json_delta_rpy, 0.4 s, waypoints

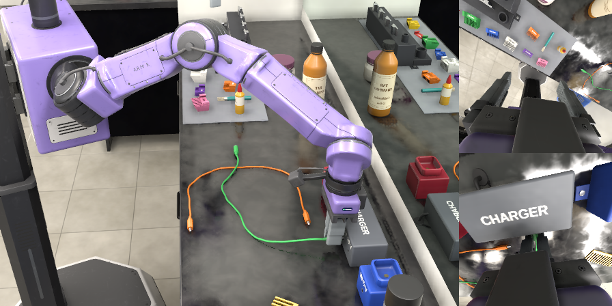R 447 -639 35, -5 2 -100, -34 -94 0, 11. L 474 54 306, 0 0 -100, 0 -100 0, 94. Base. Camera -98 -1347 817, 34 76 -56, 91 -42 -1

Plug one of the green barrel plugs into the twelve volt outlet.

{"right": {"position": {"x": 14.2, "y": -5.2, "z": 0.1}, "rotation": {"roll": -0.4, "pitch": -0.9, "yaw": -0.1}, "grip": 0.00}, "left": {"position": {"x": 2.1, "y": -1.4, "z": -0.9}, "rotation": {"roll": 0.1, "pitch": 0.1, "yaw": 0.0}}}
